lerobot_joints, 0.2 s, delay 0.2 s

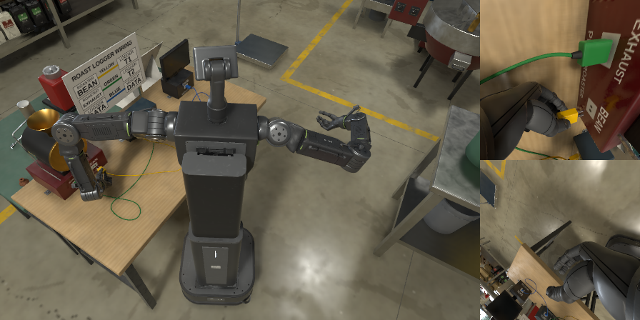R joints -38 72 27 82 136 -64 80, 423 -476 1059, 55 84 6, 16 -4 -99, 29, tips 12 18 105, 20 60 106, 5 60 105, -8 34 55, -18 33 50. L joints 30 91 -137 99 -82 -71 -5, 147 542 901, 99 14 0, 0 1 100, 8, tips 13 -30 105, 20 -50 106, 6 -50 105, -9 -36 47, -18 -35 43. Torso joints 841. Base. Camera -690 -50 2096, 62 -3 -79, 2 -100 5
{"right_j1.pos": -38.0, "right_j2.pos": 71.6, "right_j3.pos": 27.3, "right_j4.pos": 81.9, "right_j5.pos": 136.4, "right_j6.pos": -63.5, "right_j7.pos": 80.3, "right_grip.pos": 36, "right_thumb_x.pos": 12.5, "right_thumb_y.pos": 18.1, "right_thumb_z.pos": 104.8, "right_index_x.pos": 19.7, "right_index_y.pos": 59.6, "right_index_z.pos": 105.6, "right_middle_x.pos": 5.4, "right_middle_y.pos": 59.9, "right_middle_z.pos": 105.1, "right_ring_x.pos": -8.0, "right_ring_y.pos": 34.0, "right_ring_z.pos": 55.3, "right_little_x.pos": -17.5, "right_little_y.pos": 33.2, "right_little_z.pos": 50.1, "left_j1.pos": 29.8, "left_j2.pos": 91.1, "left_j3.pos": -136.8, "left_j4.pos": 98.6, "left_j5.pos": -81.5, "left_j6.pos": -70.9, "left_j7.pos": -5.4, "left_grip.pos": 10, "left_thumb_x.pos": 12.6, "left_thumb_y.pos": -29.6, "left_thumb_z.pos": 104.6, "left_index_x.pos": 19.9, "left_index_y.pos": -49.7, "left_index_z.pos": 105.6, "left_middle_x.pos": 5.6, "left_middle_y.pos": -50.2, "left_middle_z.pos": 105.4, "left_ring_x.pos": -8.9, "left_ring_y.pos": -35.5, "left_ring_z.pos": 47.2, "left_little_x.pos": -18.3, "left_little_y.pos": -34.7, "left_little_z.pos": 43.0, "t1.pos": 841.2, "forward.pos": 0.0, "left.pos": 0.0, "turn_left.pos": 0.0}

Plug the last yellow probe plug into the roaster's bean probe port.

{"right_j1.pos": -38.0, "right_j2.pos": 71.6, "right_j3.pos": 27.3, "right_j4.pos": 82.0, "right_j5.pos": 136.4, "right_j6.pos": -63.5, "right_j7.pos": 80.3, "right_grip.pos": 36, "right_thumb_x.pos": 12.6, "right_thumb_y.pos": 18.2, "right_thumb_z.pos": 104.8, "right_index_x.pos": 19.6, "right_index_y.pos": 59.6, "right_index_z.pos": 105.6, "right_middle_x.pos": 5.5, "right_middle_y.pos": 59.8, "right_middle_z.pos": 105.1, "right_ring_x.pos": -8.1, "right_ring_y.pos": 33.7, "right_ring_z.pos": 55.4, "right_little_x.pos": -17.8, "right_little_y.pos": 33.2, "right_little_z.pos": 49.9, "left_j1.pos": 30.0, "left_j2.pos": 91.3, "left_j3.pos": -136.4, "left_j4.pos": 97.3, "left_j5.pos": -82.3, "left_j6.pos": -70.0, "left_j7.pos": -4.1, "left_grip.pos": 0, "left_thumb_x.pos": 14.9, "left_thumb_y.pos": -49.4, "left_thumb_z.pos": 96.7, "left_index_x.pos": 18.4, "left_index_y.pos": -38.6, "left_index_z.pos": 101.4, "left_middle_x.pos": 4.9, "left_middle_y.pos": -41.7, "left_middle_z.pos": 101.8, "left_ring_x.pos": -8.6, "left_ring_y.pos": -35.3, "left_ring_z.pos": 47.3, "left_little_x.pos": -17.9, "left_little_y.pos": -34.7, "left_little_z.pos": 42.9, "t1.pos": 841.1, "forward.pos": -0.1, "left.pos": 0.0, "turn_left.pos": 0.0}
